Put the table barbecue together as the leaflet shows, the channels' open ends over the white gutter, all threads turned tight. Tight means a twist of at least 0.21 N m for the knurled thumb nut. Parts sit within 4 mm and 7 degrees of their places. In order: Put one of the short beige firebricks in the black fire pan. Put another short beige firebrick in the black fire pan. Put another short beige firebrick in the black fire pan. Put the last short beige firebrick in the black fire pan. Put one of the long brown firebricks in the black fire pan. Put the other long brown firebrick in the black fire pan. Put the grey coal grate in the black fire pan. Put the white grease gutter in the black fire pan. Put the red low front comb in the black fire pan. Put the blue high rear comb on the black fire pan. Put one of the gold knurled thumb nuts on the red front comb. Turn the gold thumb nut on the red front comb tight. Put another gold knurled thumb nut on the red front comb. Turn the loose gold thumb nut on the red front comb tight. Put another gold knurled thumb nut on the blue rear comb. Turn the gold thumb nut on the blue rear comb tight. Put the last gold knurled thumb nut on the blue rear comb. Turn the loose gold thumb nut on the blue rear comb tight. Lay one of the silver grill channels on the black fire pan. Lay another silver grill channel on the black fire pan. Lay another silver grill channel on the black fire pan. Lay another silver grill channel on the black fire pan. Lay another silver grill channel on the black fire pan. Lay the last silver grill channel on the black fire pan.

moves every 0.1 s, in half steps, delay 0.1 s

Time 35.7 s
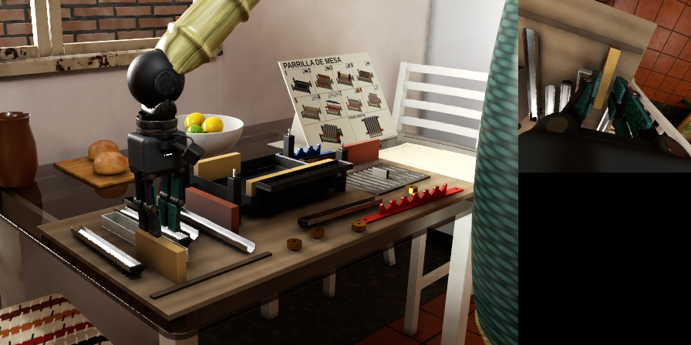C517 R460597489499600501426499433024e544462530

R500502500500500500506
R500514500
R498526500
R498532500
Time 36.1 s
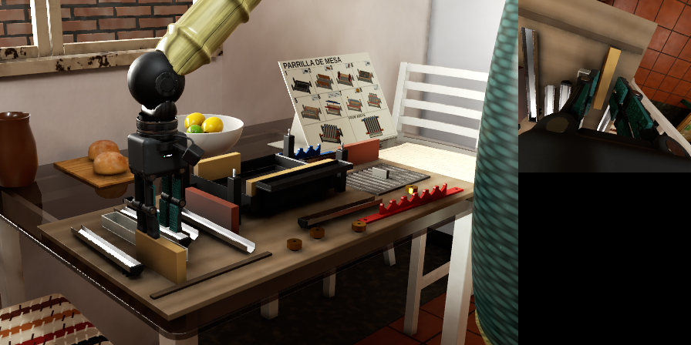C517 R460598489499600500426499433030e544462530

R500530500
R500522498
R500516498
hold
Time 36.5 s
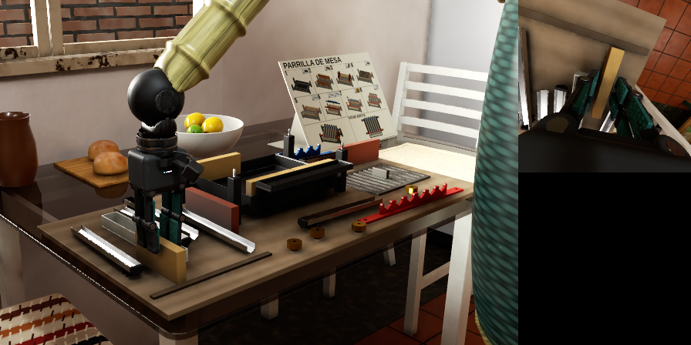C517 R460605489499600500426499433030e541466530

hold
hold
R502500500500500500470
R500500500
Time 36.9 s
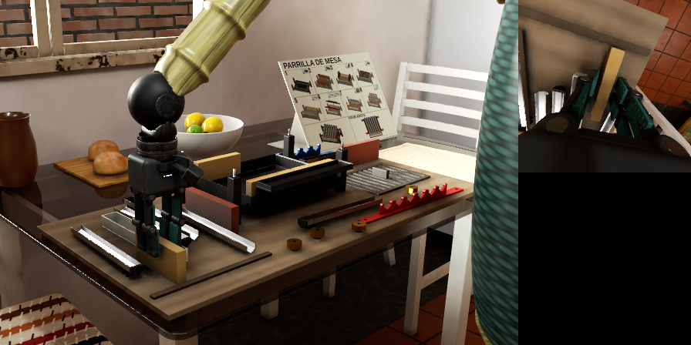C517 R460606489499600500426499433030e540466529

hold
hold
R500486500
R500460500e518482509
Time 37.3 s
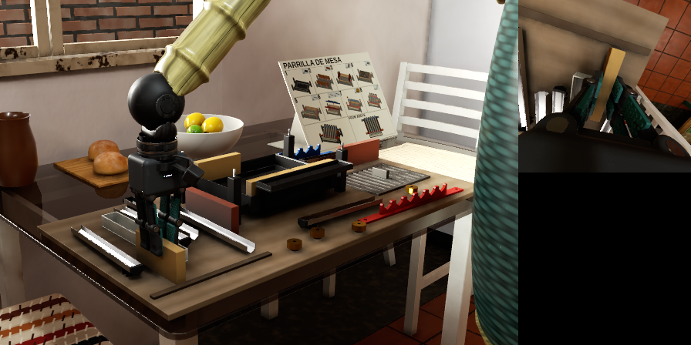C517 R460606489499600500426499433018e541466529

R505442512500504500500
R512438535500514500500
R519444561500522500500
R526454581500530500500
